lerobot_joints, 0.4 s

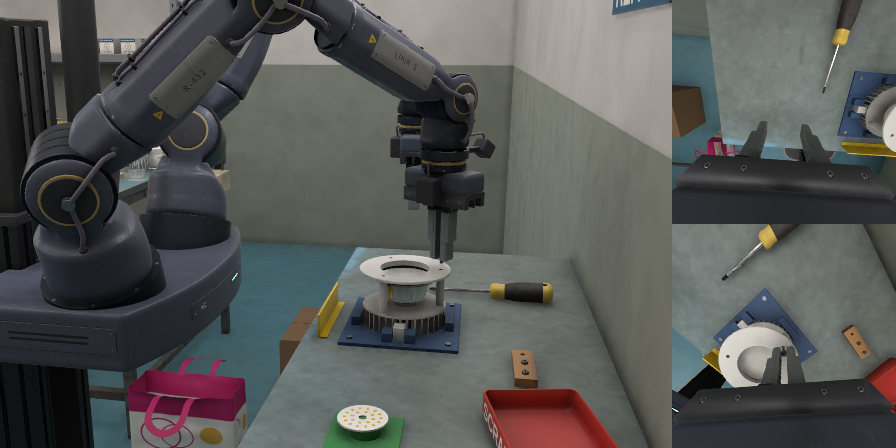R joints -22 52 10 78 -29 63 -10, 512 20 120, 1 0 -100, 81 -58 0, 8. L joints 13 24 11 101 -29 57 13, 453 273 142, 0 0 -100, -2 -100 0, 47. Torso joints 505. Base. Camera 543 -1013 415, -17 95 -24, 98 18 0
{"right_j1.pos": -22.2, "right_j2.pos": 52.4, "right_j3.pos": 9.6, "right_j4.pos": 77.7, "right_j5.pos": -28.6, "right_j6.pos": 63.1, "right_j7.pos": -9.9, "right_grip.pos": 7, "left_j1.pos": 12.9, "left_j2.pos": 24.2, "left_j3.pos": 11.0, "left_j4.pos": 101.4, "left_j5.pos": -29.4, "left_j6.pos": 57.4, "left_j7.pos": 12.8, "left_grip.pos": 43, "t1.pos": 504.6, "forward.pos": 0.0, "left.pos": 0.0, "turn_left.pos": 0.0}

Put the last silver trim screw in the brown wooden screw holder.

{"right_j1.pos": -19.1, "right_j2.pos": 51.8, "right_j3.pos": 9.8, "right_j4.pos": 71.2, "right_j5.pos": -27.9, "right_j6.pos": 68.6, "right_j7.pos": -15.9, "right_grip.pos": 0, "left_j1.pos": 12.9, "left_j2.pos": 24.2, "left_j3.pos": 11.0, "left_j4.pos": 101.3, "left_j5.pos": -29.4, "left_j6.pos": 57.4, "left_j7.pos": 12.8, "left_grip.pos": 43, "t1.pos": 504.6, "forward.pos": 0.0, "left.pos": 0.0, "turn_left.pos": 0.0}
